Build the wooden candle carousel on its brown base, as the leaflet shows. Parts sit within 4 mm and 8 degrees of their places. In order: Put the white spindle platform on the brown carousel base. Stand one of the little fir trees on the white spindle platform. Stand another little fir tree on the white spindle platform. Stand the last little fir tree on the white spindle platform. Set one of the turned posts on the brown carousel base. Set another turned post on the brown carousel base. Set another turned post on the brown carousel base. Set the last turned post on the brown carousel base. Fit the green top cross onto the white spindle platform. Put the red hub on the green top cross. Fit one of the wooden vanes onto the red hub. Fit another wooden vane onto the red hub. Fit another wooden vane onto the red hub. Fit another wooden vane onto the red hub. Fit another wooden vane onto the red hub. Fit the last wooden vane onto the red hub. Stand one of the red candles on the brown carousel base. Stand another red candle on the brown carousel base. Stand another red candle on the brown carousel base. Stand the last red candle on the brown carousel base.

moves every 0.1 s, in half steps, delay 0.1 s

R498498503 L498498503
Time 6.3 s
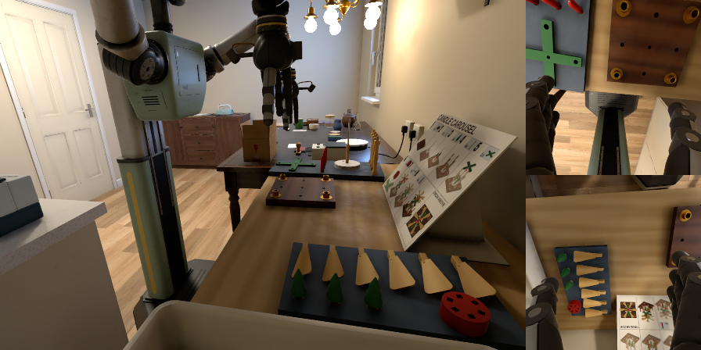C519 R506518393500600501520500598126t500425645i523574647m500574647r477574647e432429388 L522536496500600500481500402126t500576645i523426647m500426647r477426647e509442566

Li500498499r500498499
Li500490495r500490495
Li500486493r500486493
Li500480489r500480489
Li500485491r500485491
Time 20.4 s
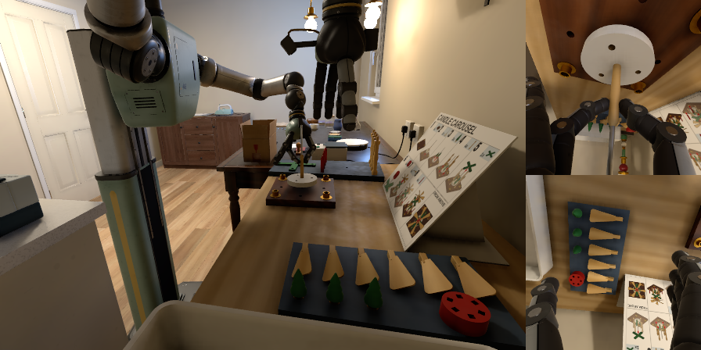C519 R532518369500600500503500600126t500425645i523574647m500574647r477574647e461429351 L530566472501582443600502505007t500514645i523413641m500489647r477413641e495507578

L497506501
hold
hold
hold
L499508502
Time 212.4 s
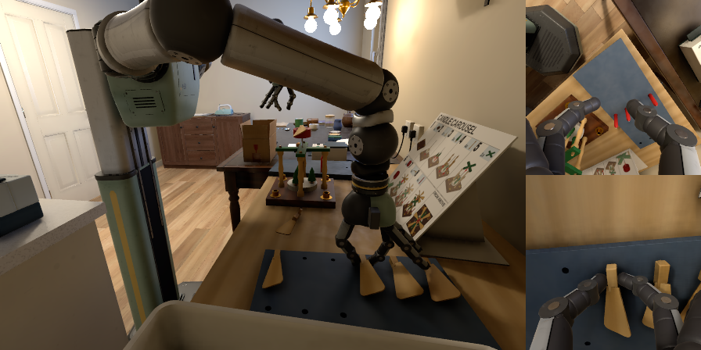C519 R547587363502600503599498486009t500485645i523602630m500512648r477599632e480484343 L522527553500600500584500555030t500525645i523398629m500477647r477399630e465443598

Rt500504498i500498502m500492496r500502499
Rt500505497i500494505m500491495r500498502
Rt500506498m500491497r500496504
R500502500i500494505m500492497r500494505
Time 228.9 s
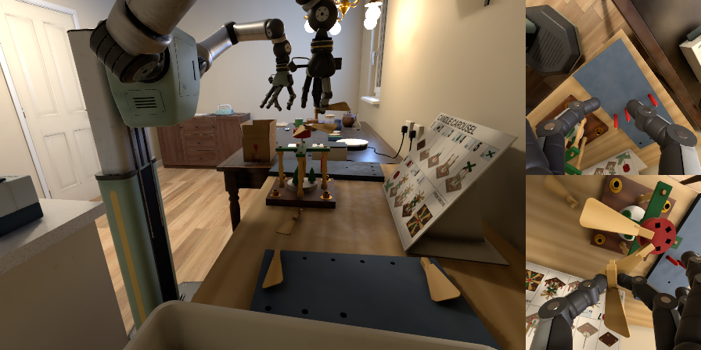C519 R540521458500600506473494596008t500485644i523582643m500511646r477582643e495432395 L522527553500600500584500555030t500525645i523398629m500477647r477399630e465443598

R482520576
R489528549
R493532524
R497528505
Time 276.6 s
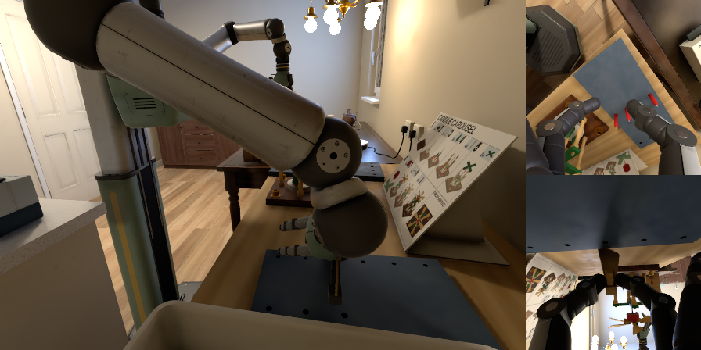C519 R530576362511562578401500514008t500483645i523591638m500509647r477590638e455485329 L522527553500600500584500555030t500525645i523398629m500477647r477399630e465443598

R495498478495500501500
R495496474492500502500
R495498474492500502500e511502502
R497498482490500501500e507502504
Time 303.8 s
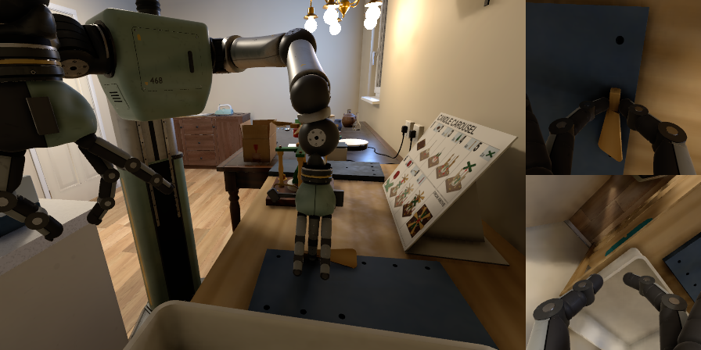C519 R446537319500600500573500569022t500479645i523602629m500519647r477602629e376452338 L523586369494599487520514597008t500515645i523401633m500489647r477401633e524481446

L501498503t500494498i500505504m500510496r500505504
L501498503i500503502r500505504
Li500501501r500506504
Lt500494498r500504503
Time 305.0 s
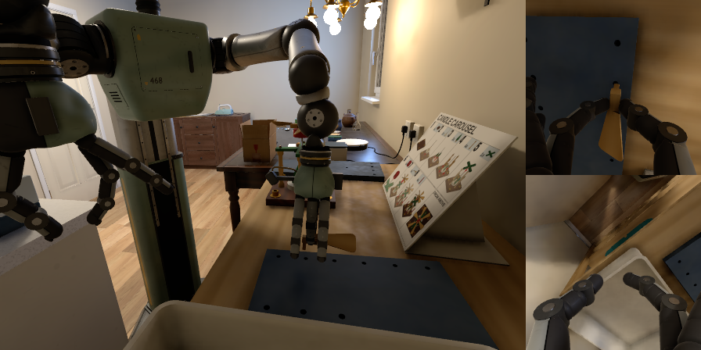C519 R446537319500600500573500569022t500479645i523602629m500519647r477602629e376452338 L522575372493599488526514596008t500515645i523412640m500490647r477414641e528473451

L476444574498548499500i500505503
L475446580498556499500e530440551
L476450579501556498500e521444546
L475454576501556498500e516452543
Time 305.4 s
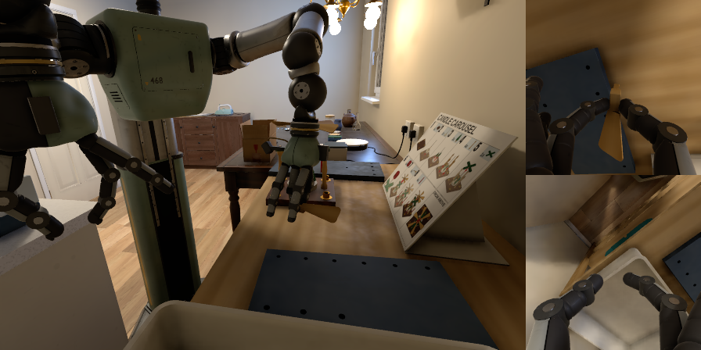C519 R446536319500600500573500569022t500479645i523602629m500519647r477602629e376452338 L517564388490599490560514579008t500515645i523417643m500490647r477417643e536461463

L476456574500558500500e515456544
L480458572500558500500e512456545
L484458572500558500500e507458542
L487458572500558500500e506460544
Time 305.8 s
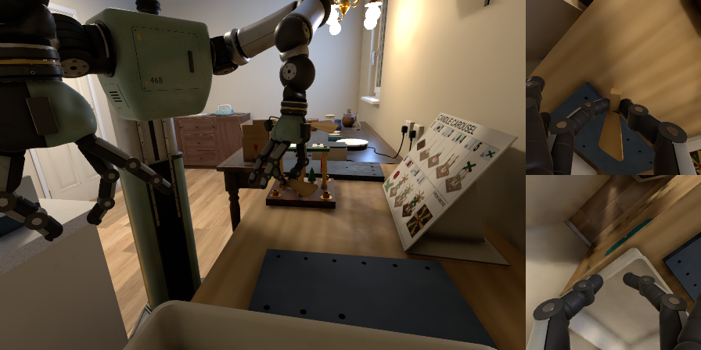C519 R446537319500600500573500569022t500479645i523602629m500519647r477602629e376452338 L512554404487599494588514545008t500515645i523417643m500490647r477417643e539451474

L491460569500556500500e505462545
L495460570500556500500e502462546
L499458572500556500500e500462549
L501458571500556500500e498462550
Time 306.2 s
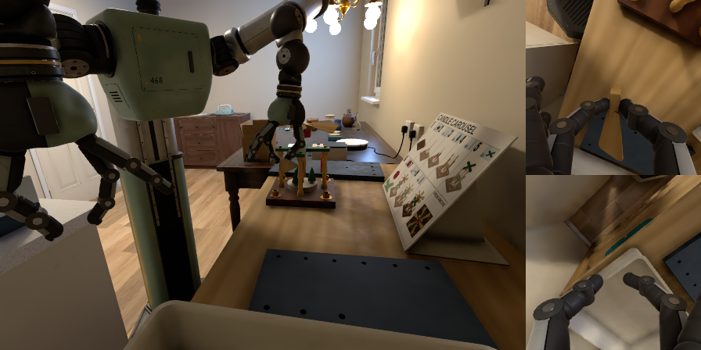C519 R446537319500600500573500569022t500479645i523602629m500519647r477602629e376452338 L511545419486599499599514504008t500515645i523417643m500490647r477417643e540442485

L504458570499556502500e497464552
L510458569499556502500
L513458571500558500500
L516458570500558500500
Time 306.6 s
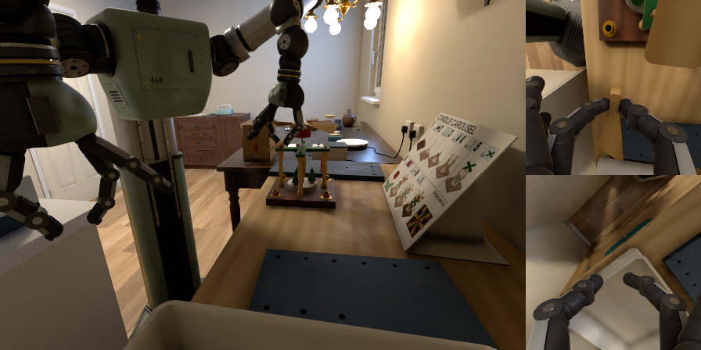C519 R446537319500600500573500569022t500479645i523602629m500519647r477602629e376452338 L513536434486599504591514462008t500515645i523417643m500490647r477417643e539434498

L520458571500556500500
L524458573500556500500
L526458577502558501500e481474561
L528460580502556501500e479476565
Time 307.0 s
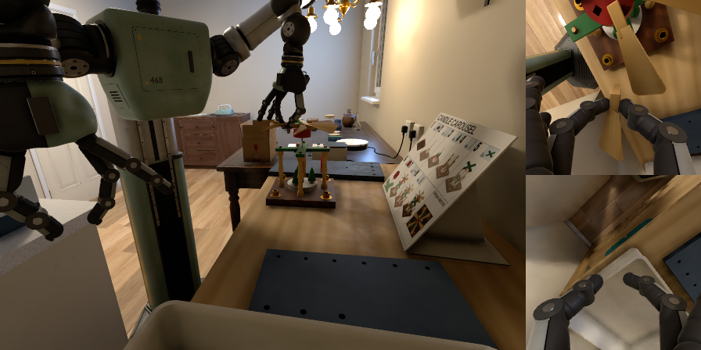C519 R446537319500600500573500569022t500479645i523602629m500519647r477602629e376452338 L518527450488599509567515427008t500515645i523417643m500490647r477417643e537429513

L527466582500554500500e482486568
L526484577500550500500e489500561
L523504566502540501500e495510546
L514520539502522501500e505514519
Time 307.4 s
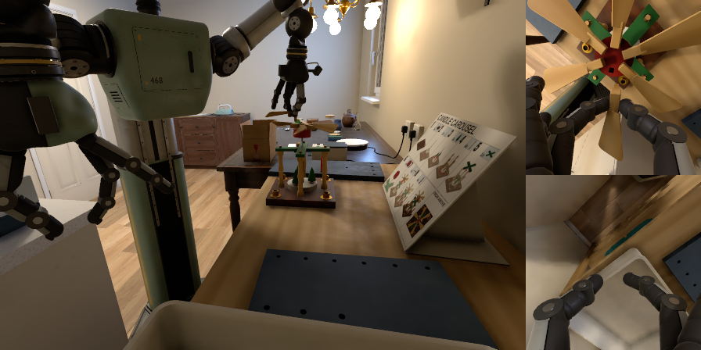C519 R446537319500600500573500569022t500479645i523602629m500519647r477602629e376452338 L523523465491599512539514409008t500515645i523417643m500490647r477417643e534428526

L504526512e509512496
L499520502
hold
hold
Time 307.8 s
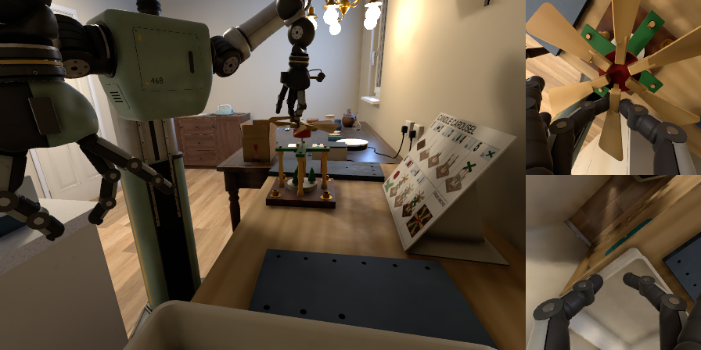C519 R447537319500600500573500569022t500479645i523602629m500519647r477602629e376452338 L524528468492599513533515407008t500515645i523417643m500490647r477417643e535430528

hold
L498498503496500500500
L498500503494500499500
L498502503492500498500
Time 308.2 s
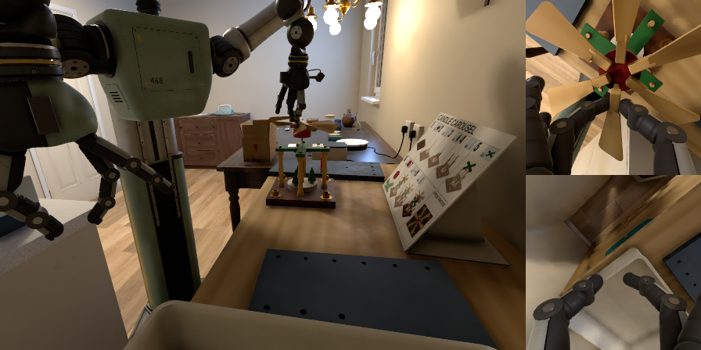C519 R446537319500600500573500569022t500479645i523602629m500519647r477602629e376452338 L524528468492599511533513407008t500515645i523417643m500490647r477417643e535431529

L499500502494500499500
L499500502496500500500
hold
hold
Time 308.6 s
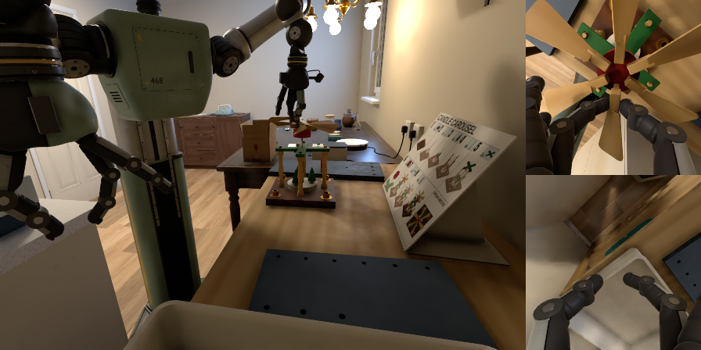C519 R446537319500600500573500569022t500479645i523602629m500519647r477602629e376452338 L524528468493599507533509406008t500515645i523417643m500490647r477417643e535433533

hold
hold
hold
L497498501
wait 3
L498502503
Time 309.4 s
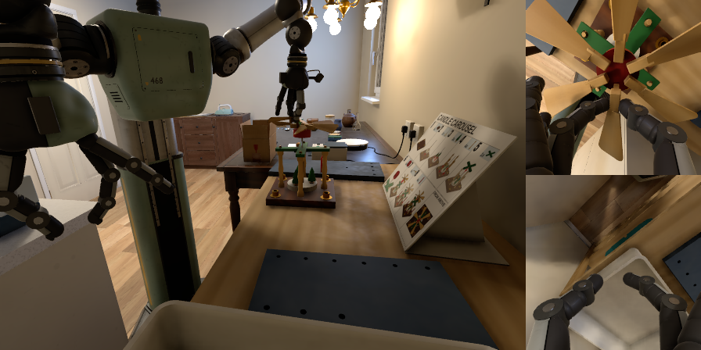C519 R446537319500600500573500569022t500479645i523602629m500519647r477602629e376452338 L524528468493599508533509406008t500515645i523417643m500490647r477417643e535432533

L498506503
L499506502
L499506502
L499506502
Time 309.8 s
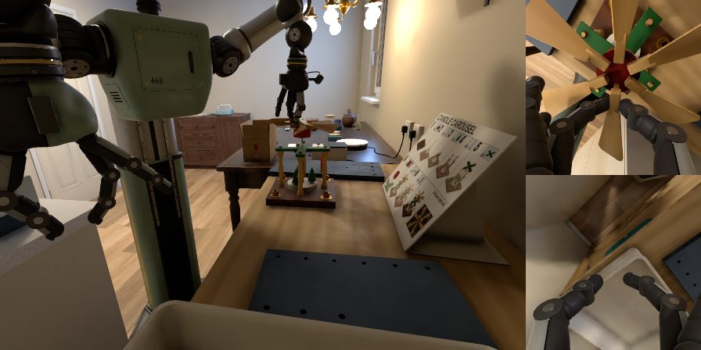C519 R446537319500600500573500569022t500479645i523602629m500519647r477602629e376452338 L524529468493599508533510406008t500515645i523417643m500490647r477417643e536433532

L498508503
hold
hold
L499498502
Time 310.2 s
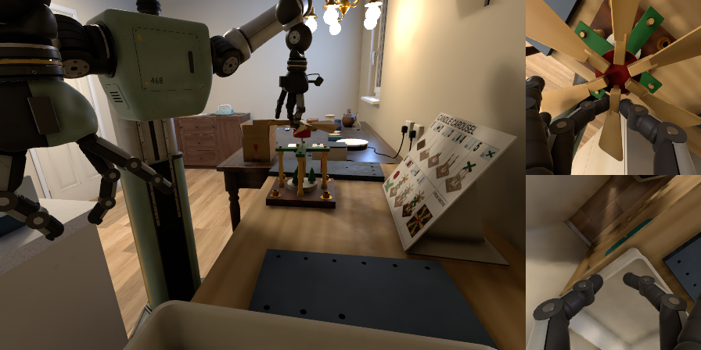C519 R446537319500600500573500569022t500479645i523602629m500519647r477602629e376452338 L524531468493599508533510406008t500515645i523417643m500490647r477417643e536434532

hold
hold
L499508502500504500500
L498516503500508500500
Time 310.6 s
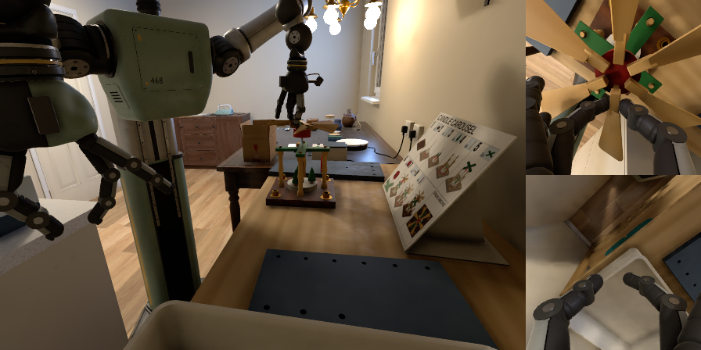C519 R446537319500600500573500569022t500479645i523602629m500519647r477602629e376452338 L524531468493599508532510406008t500515645i523417643m500490647r477417643e536434532

L500512504
hold
hold
hold
Lt500497499m500504499
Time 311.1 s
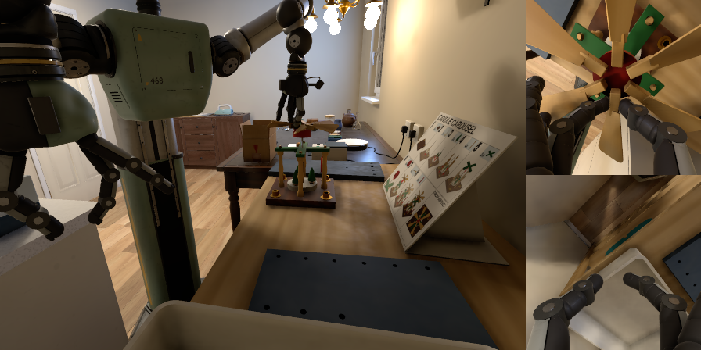C519 R446537319500600500573500569022t500479645i523602629m500519647r477602629e376452338 L524533468493599508530510405008t500515645i523417643m500490647r477417643e537435532

L499500502t500499500m500501500
Lt500501500m500499500
Lt500501500
Lt500502500m500499500
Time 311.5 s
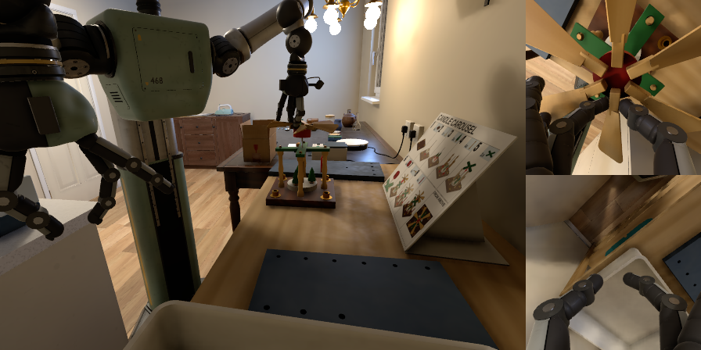C519 R446537319500600500573500569022t500479645i523602629m500519647r477602629e376452338 L524533468493599508530510405010t500516645i523417643m500488647r477417643e537435532

hold
L498494503t500503499m500497499
L498486503t500503500
L497470501t500501500i500491495m500497500r500491495
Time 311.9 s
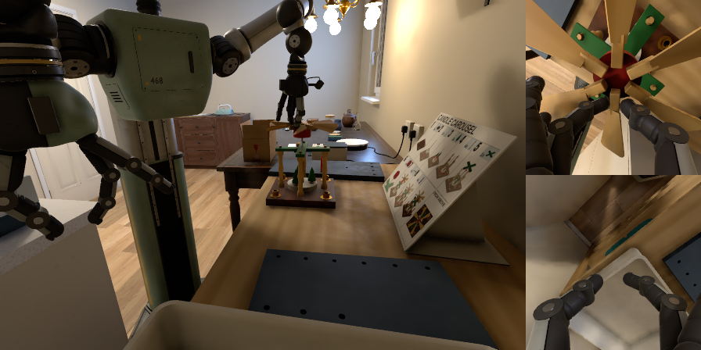C519 R446537319500600500573500569022t500479645i523602629m500519647r477602629e376452338 L524532468493599508530510405013t500518645i523417643m500486647r477417643e536434532

L497456501i500487492m500498500r500488493e485478505
L499468502t500499500i500485489r500487492
L499488502i500489491r500489492
L499498502i500492493r500491493
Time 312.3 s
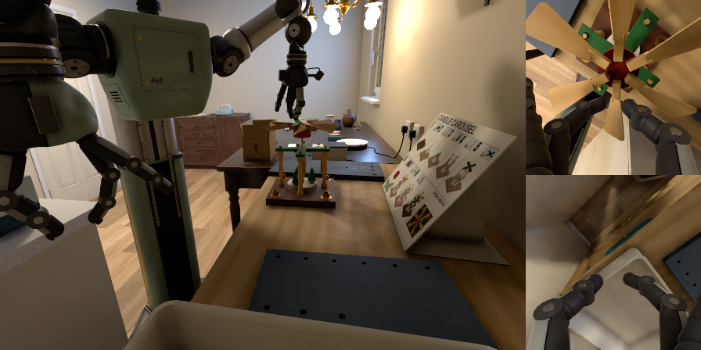C519 R446536319500600500573500569022t500479645i523602629m500519647r477602629e376452338 L524526468493599508530509405016t500518645i523406636m500484647r477407637e534431534

hold
L501498503i500497498r500496497
L511492497498506499500
L523484493498512499500r500499499
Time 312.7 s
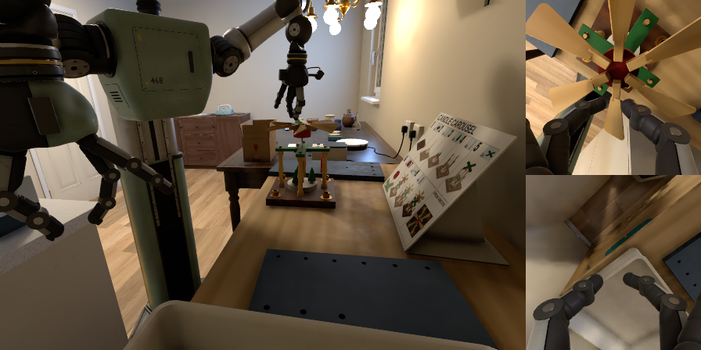C519 R446537319500600500573500569022t500479645i523602629m500519647r477602629e376452338 L524526468493599508529509405016t500518645i523397629m500484647r477398630e534431534

L533484487498522499500
L540490484497528498500
L541496483498530496500r500498498
L540496484498532496500
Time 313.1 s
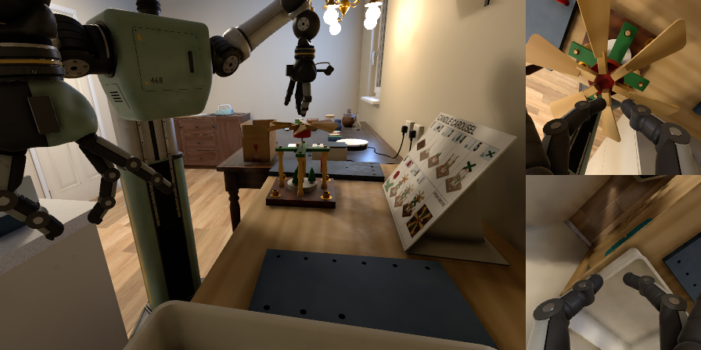C519 R446537319500600500573500569022t500479645i523602629m500519647r477602629e376452338 L532523465495600507513507401016t500518645i523398629m500484647r477399631e534430531

L539498486495532497500e499492486
L538498488495532497500
L539498486495532497500
L539500486496532500500
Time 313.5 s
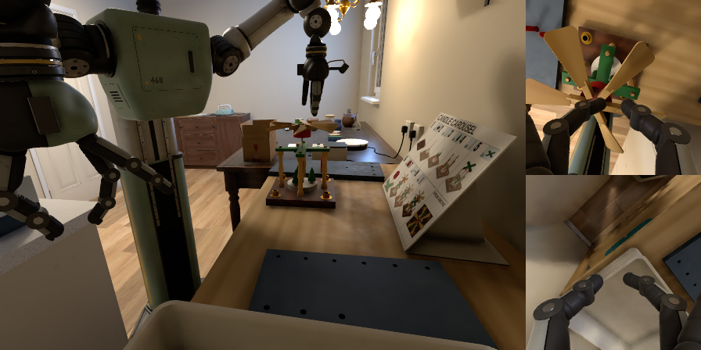C519 R446536319500600500573500569022t500479645i523602629m500519647r477602629e376452338 L541523461499600505488505401016t500518645i523398629m500484647r477399631e534429528

L540502484496532500500
L541502483495530497500e510512487
L539504486495528497500e516522489
L532508489496522500500
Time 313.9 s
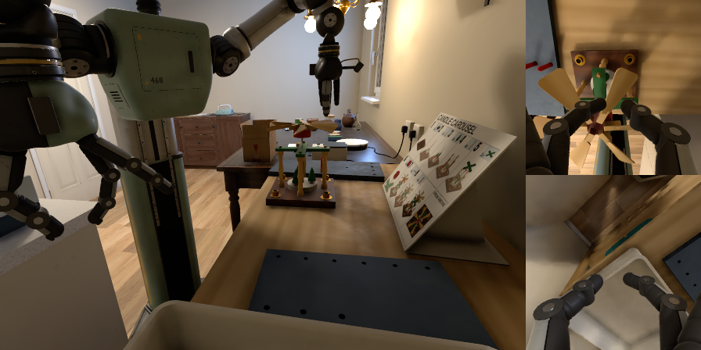C519 R446537319500600500573500569022t500479645i523602629m500519647r477602629e376452338 L549523457500600502468502405016t500518645i523398629m500484647r477399631e536430526

L523514493497514501500
L514518497
L505512499
hold
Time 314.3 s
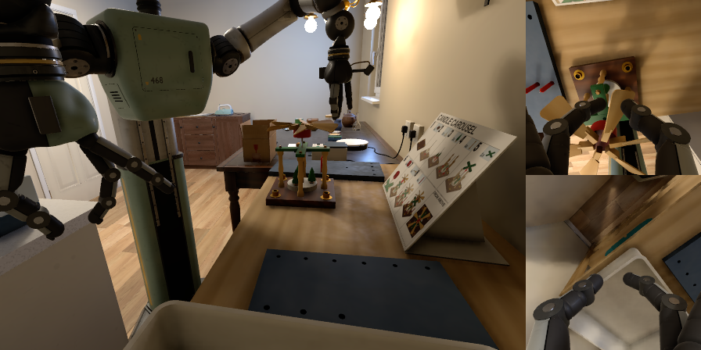C519 R446537319500600500573500569022t500479645i523602629m500519647r477602629e376452338 L555527455500600500457500410016t500518645i523398629m500484647r477399631e538433525

hold
hold
L495514501
L493526500e511520493
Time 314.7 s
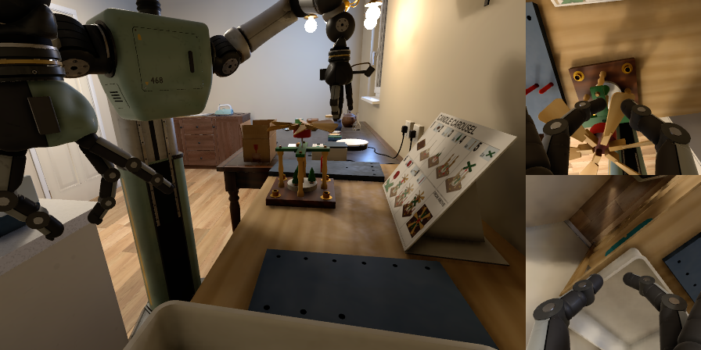C519 R446537319500600500573500569022t500479645i523602629m500519647r477602629e376452338 L555527455500600500457500410016t500518645i523398629m500484647r477399631e538434524

L493526500e515524495
L496516500e512520496
L494506499
L494502499500502500500
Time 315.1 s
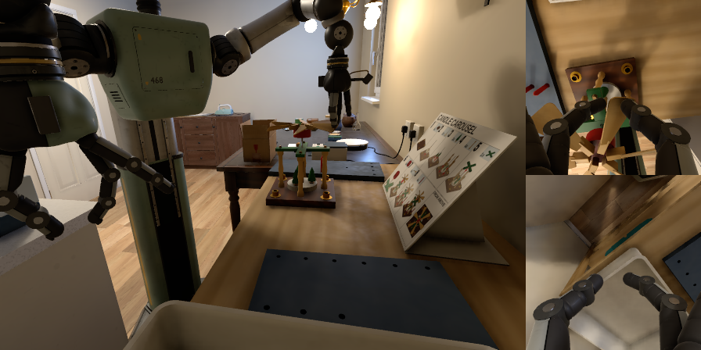C519 R447537319500600500573500569022t500479645i523602629m500519647r477602629e376452338 L554532455500600500457500410016t500518645i523398629m500484647r477399631e541438524

L493498496
L493498496
L493498496
L493498496
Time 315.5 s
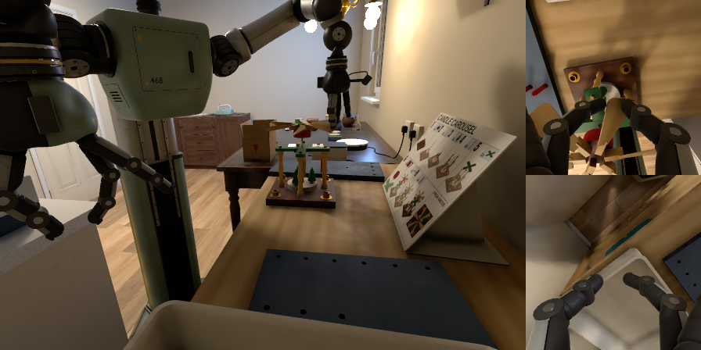C519 R446537319500600500573500569022t500479645i523602629m500519647r477602629e376452338 L553532453500600500456500410016t500518645i523398629m500484647r477399631e541438523

L495500497
L495500497
hold
hold
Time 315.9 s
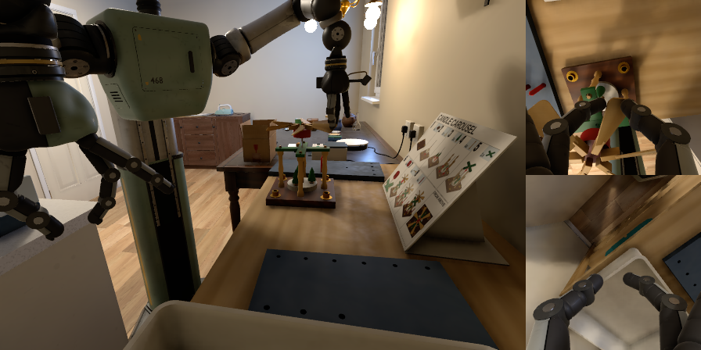C519 R446537319500600500573500569022t500479645i523602629m500519647r477602629e376452338 L552532452500600500456500410016t500518645i523398629m500484647r477399631e541437522

L501498505
L505496510
L506490513
L506480513
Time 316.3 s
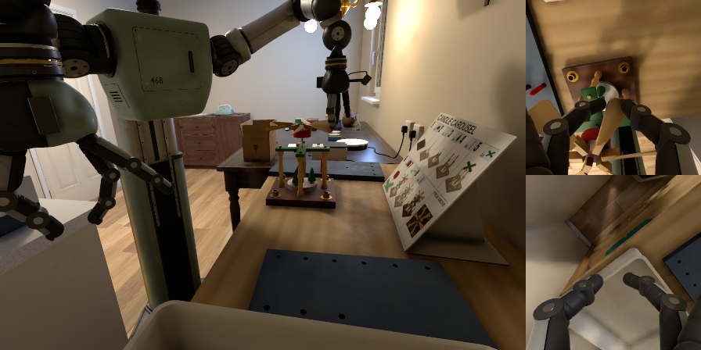C519 R446537319500600500573500569022t500479645i523602629m500519647r477602629e376452338 L553532453500600500456500410016t500518645i523398629m500484647r477399631e541438523

L507474511
L506474509
L501482505
hold
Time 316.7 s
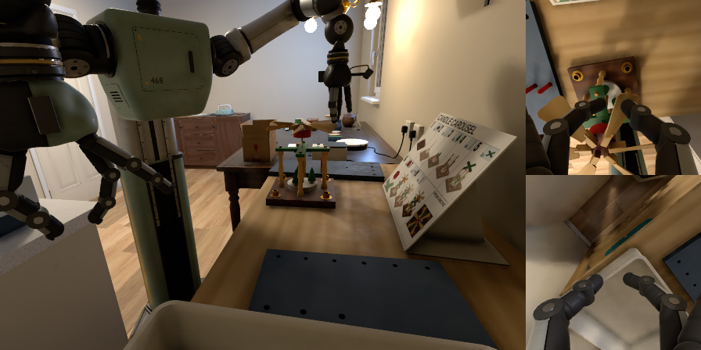C519 R446536319500600500573500569022t500479645i523602629m500519647r477602629e376452338 L555527455500600500456500410016t500518645i523398629m500484647r477399631e539436526

hold
hold
L506494518
L512492538501502498500
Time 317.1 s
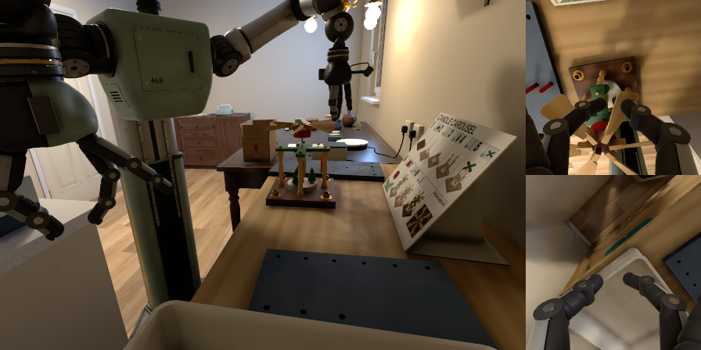C519 R446537319500600500573500569022t500479645i523602629m500519647r477602629e376452338 L555526456500600500456500410016t500518645i523398629m500484647r477399631e539436527

L520502559501506498500
L525514571498510499500
L523524566500508500500
L518526548500506500500e497516528
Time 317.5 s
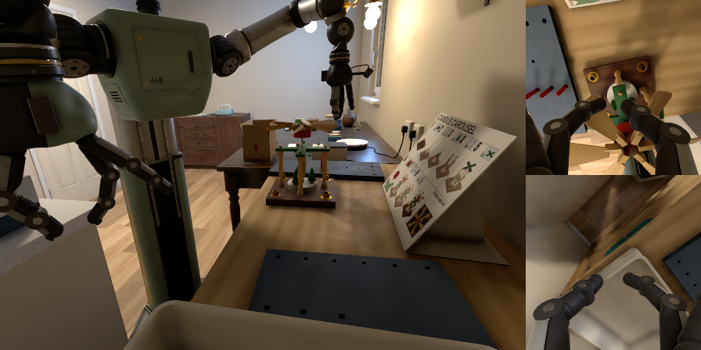C519 R446536319500600500573500569022t500479645i523602629m500519647r477602629e376452338 L560529469500600500451500413016t500518645i523398629m500484647r477399631e538442538

L508526529e499510513
L502522513e503510502
L498512503e505506496
hold
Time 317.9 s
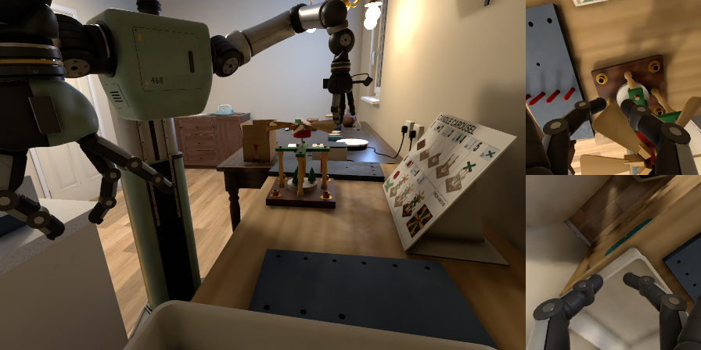C519 R447537319500600500573500569022t500479645i523602629m500519647r477602629e376452338 L562534473500600500450500413016t500518645i523398629m500484647r477399631e538444541

hold
hold
L498508503
L497514505
L496514507
